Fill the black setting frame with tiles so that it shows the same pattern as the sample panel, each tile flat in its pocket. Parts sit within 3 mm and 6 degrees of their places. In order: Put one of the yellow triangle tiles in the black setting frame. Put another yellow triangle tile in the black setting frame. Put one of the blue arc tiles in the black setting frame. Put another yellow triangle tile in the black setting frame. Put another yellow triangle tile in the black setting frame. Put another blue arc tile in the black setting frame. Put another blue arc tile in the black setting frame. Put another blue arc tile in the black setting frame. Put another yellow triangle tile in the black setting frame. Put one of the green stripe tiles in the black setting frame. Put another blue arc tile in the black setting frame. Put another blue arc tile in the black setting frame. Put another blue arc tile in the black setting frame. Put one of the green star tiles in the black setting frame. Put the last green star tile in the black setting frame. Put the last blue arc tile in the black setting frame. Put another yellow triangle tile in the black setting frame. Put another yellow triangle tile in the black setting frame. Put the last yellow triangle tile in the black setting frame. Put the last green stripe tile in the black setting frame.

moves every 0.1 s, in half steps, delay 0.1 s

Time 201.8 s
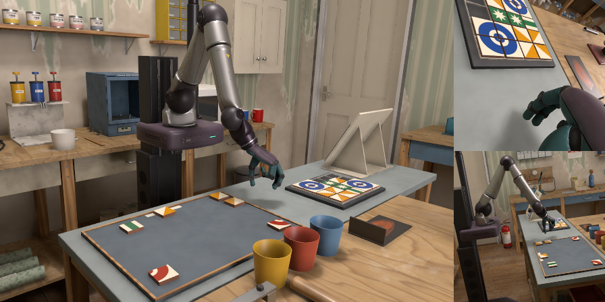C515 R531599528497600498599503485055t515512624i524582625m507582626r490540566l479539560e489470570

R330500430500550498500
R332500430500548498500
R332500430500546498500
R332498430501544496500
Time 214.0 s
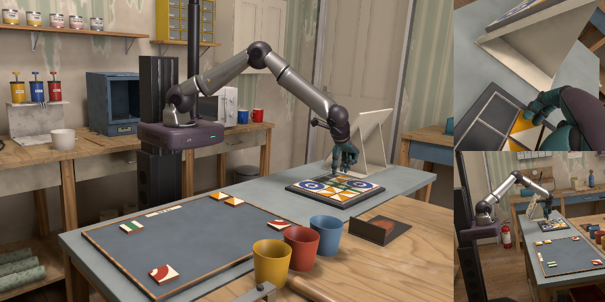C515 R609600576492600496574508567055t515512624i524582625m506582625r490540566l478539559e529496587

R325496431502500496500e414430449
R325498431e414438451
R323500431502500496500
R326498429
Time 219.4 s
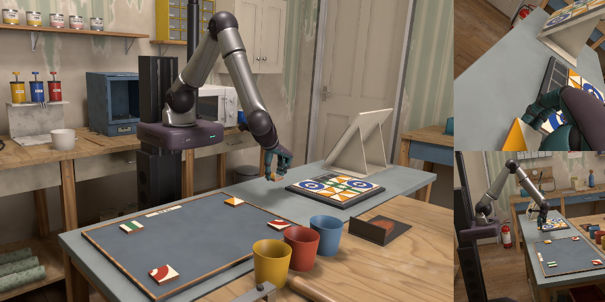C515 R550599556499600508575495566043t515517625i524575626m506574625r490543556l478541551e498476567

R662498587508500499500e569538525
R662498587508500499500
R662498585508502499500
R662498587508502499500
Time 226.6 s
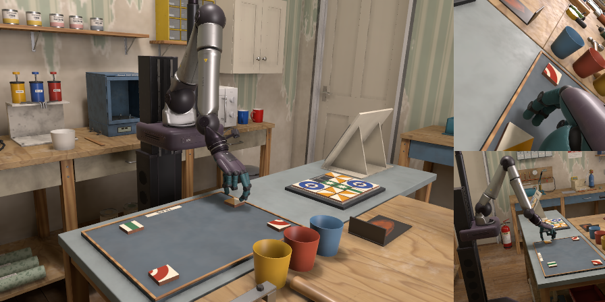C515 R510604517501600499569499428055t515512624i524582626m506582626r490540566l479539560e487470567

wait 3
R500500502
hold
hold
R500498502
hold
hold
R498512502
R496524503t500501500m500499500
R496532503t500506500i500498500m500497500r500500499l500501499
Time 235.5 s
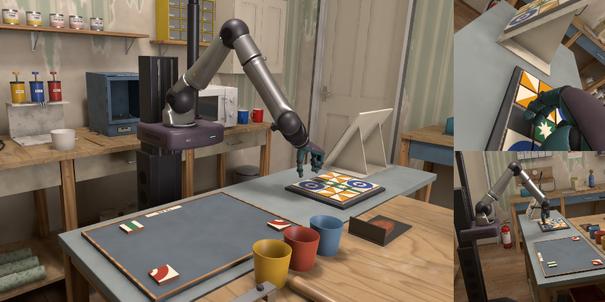C515 R576599564508599508584489552056t515511624i524582625m506582625r490540566l479540559e507481570

R340500397498544504500
R340500397498548504500
R340498397498550504500
R340498397498552504500
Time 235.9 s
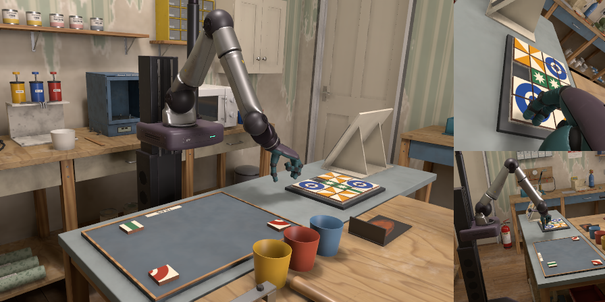C515 R551599547508600505595491531056t515511624i524582625m506582625r490540566l479540559e494475566

R340498397499552504500e426484482
R340498397499552504500
R340500397499554504500
R340498397498554504500
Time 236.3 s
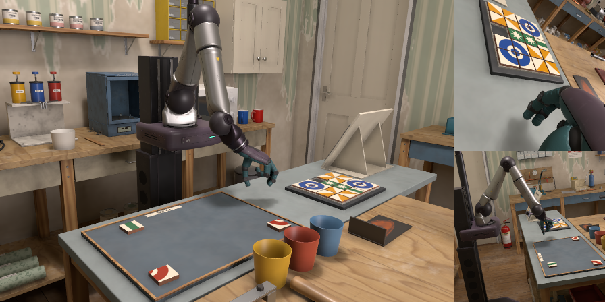C515 R527599530507600502600493503056t515511624i524582625m506582625r490540566l479540559e482472563

R342500399499554504500
R342498397499554504500
R342500397499554504500
R342498397499552504500
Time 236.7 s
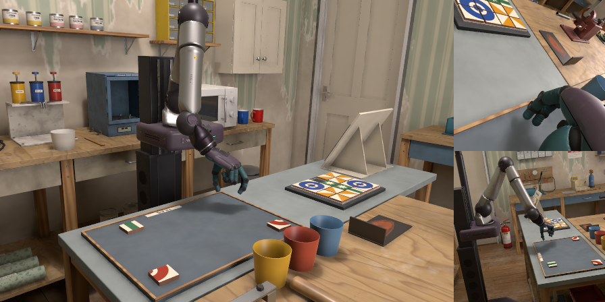C515 R503599514506600500596494474056t515511624i524582625m506582625r490540566l479540559e473472560

R342498395499550506500
R342498395499548506500e454522464
R342500397499546504500
R340498397499542504500
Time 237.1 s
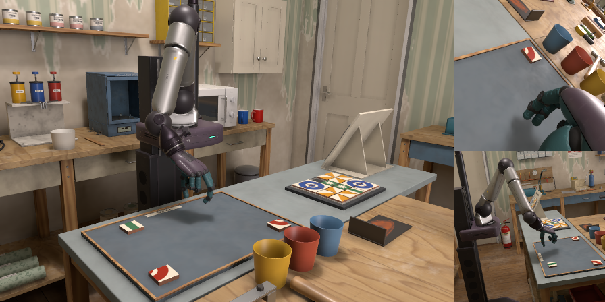C515 R478599497503600499586497449056t515511624i524582625m506582625r490540566l479540559e467474555

R342500397500540502500
R344506399501534504500
R353514405500530502500
R382522426500522502500
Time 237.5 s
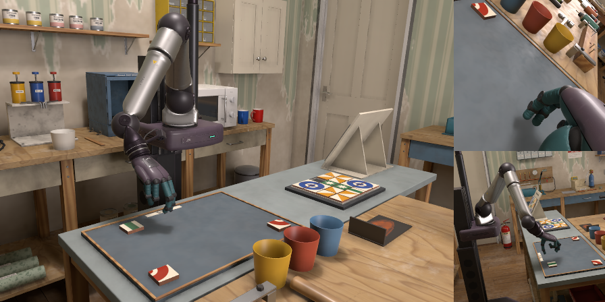C515 R454599480502600499573498432056t515511624i524582625m506582625r490540566l479540559e460480547

R420528449500514502500
R455522474500508502500
hold
hold
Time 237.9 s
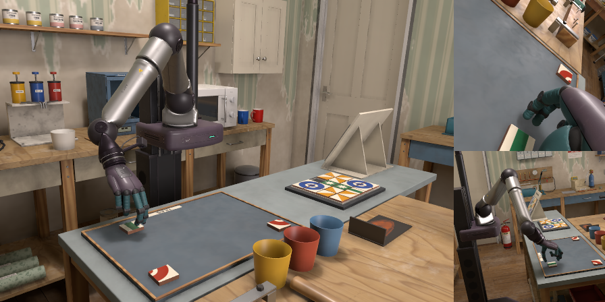C515 R441603471501600500568499426056t515511624i524582625m506582625r490540566l479540559e455489540

hold
R500498502
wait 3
R502498502
R503498504
hold
hold
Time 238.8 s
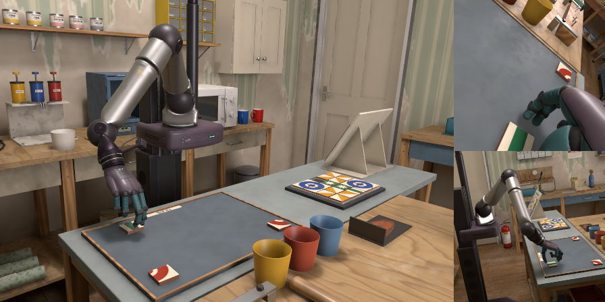C515 R441604471501600499567499426056t515511624i524582625m506582625r490540566l479540559e454489540

hold
hold
R498512502
R496524501t500502500i500499500
R496532501t500506500i500497500m500497500r500500499
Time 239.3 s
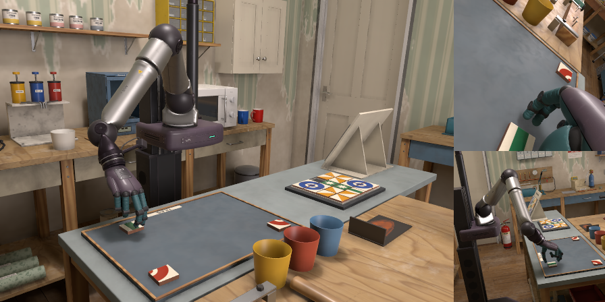C515 R441604471501600499567499426055t515511624i524582625m506582625r490540566l479540559e454489540

R498528502t500505500i500495500m500495500r500499500
R498520502t500505500i500495500m500495500
Rt500504500i500495500m500495500
Ri500495500m500495500
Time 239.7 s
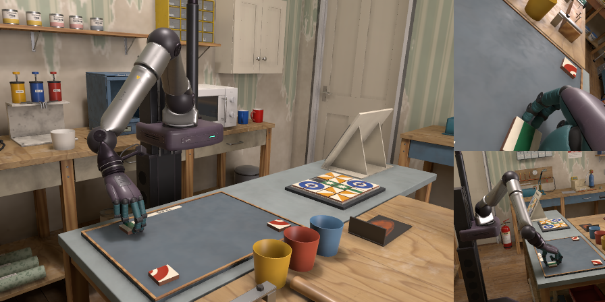C515 R440609471501600499567499426045t515517624i524577625m506577625r490540566l479540559e453492538

Rt500501500i500499500m500499500r500501500
Rt500506499i499498499m500498499r500501499l500500499
R499500504t500511499i499496500m500497499r500500497l500500497
Rt500512499i499495500m500496499r500500497
R501498504t500512498i500494499m500494499r500500497
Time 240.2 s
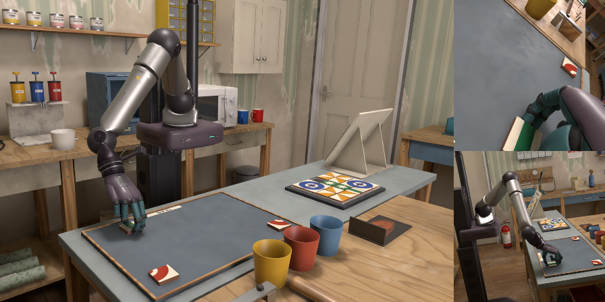C515 R440609471500600499567499426043t515518624i524576625m506576625r490540564l479540557e453493537

R501484504t500512498i500493499m500493499r500500497l501500498
R505466505r500500497l501501498e500478516
R520448515t501512498r500500497l500501498
R542440532498500500500
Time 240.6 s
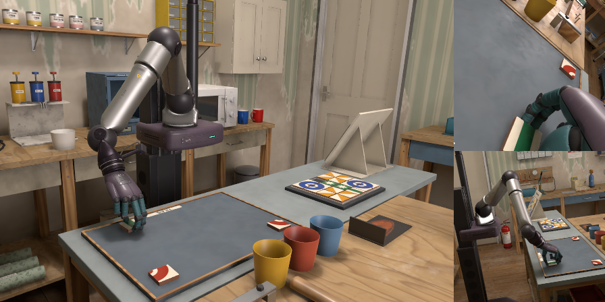C515 R441606471501600499567499426042t515518624i524575625m507576626r490540560l479540555e454492538

R578450554r500501497l500500498
R611466577498500500500
R635482592496500499500l500501498
R647492599496500501500r499501499
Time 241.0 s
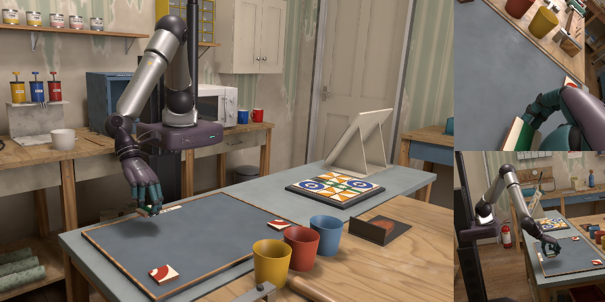C515 R453599479501600498567498426042t515518624i524575625m507575626r491541557l479541552e458482546

R650496604
R652498606496500501500
R652498606r500501499l500500499
R650500608496500501500
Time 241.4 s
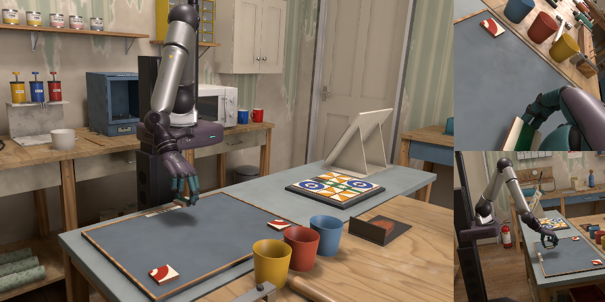C515 R476599495500600495567496426042t515518624i524575625m507575626r490542557l478542552e467473556

R650500606496500501500
R652500606496502501500
R650500606494502501500
R650498606
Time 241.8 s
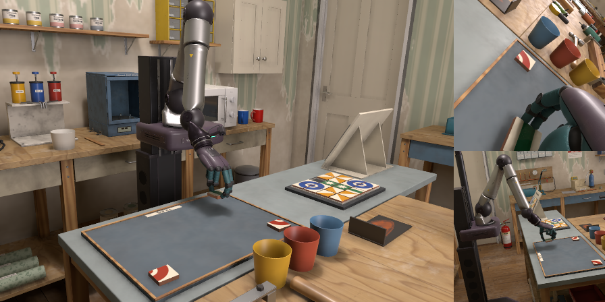C515 R500599511499600493567495426042t515518624i524575625m507575626r490542556l478542551e477468566

R648500606494502501500
R650498604494502501500
R652498604494502501500
R652498606494502501500
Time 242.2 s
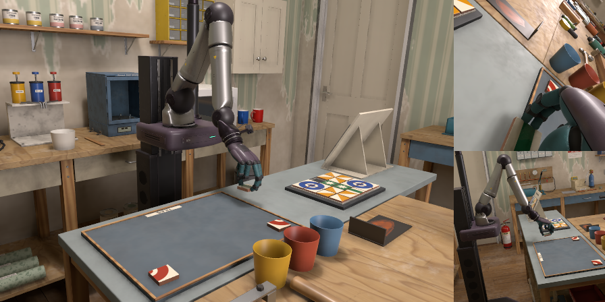C515 R523599527498599490566493425042t515518624i524575625m507575626r490542556l478542551e494467580

R652498606494502499500e603532658
R654498606494500499500e593544673
R654498606494500499500e581556684
R654498604494500499500t502512498i499494499r500501500e566570690
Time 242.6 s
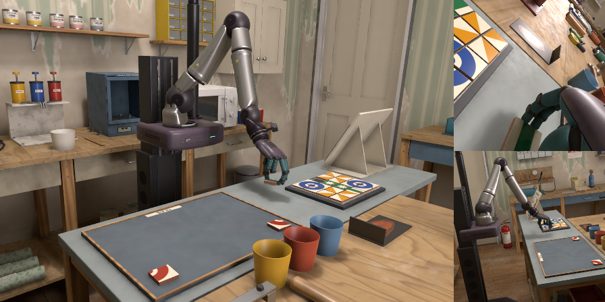C515 R547599543497599487566492425042t515518624i524575625m507575626r490542556l478542551e510471603

R654498606494500499500e554586692
R654498606494500499500e540602689
R654500606494500499500e530618677
R646504603e522626656
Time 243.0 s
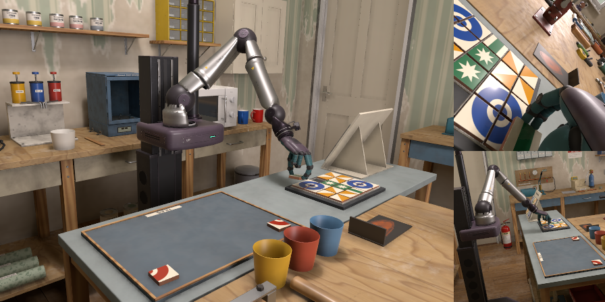C515 R571599559497599484565490425042t516518624i524575625m507575625r490543556l478542551e520483632

R622512588e517614617
R590518566498498500500e514592578
R551516539e511560540
R524508519e505532521
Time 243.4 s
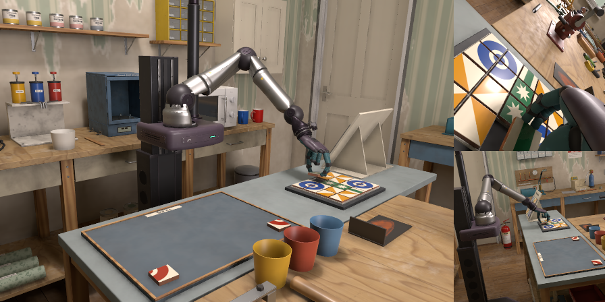C515 R589601572497598482565489425042t516518624i524575625m507575625r490543556l478542551e523501653

R507502507e501512508
Re499506504
hold
hold
